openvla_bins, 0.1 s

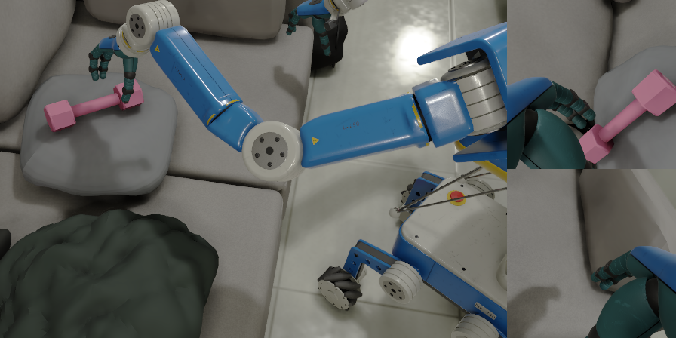R 136 -318 1477, 1 61 79, -73 -54 42, 96, tips 15 -12 123, 21 106 124, 4 106 125. L -287 -171 1222, -26 77 58, 67 58 -46, 75, tips 15 -2 124, 21 -92 125, 4 -92 125. Base. Camera 1577, -1 -61 -79

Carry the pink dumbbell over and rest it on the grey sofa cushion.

128 128 128 128 128 128 255 128 128 128 128 128 128 128 128 128 131 130 125 128 128 128 201 128 128 128 128 128 128 128 128 128 128 128 128
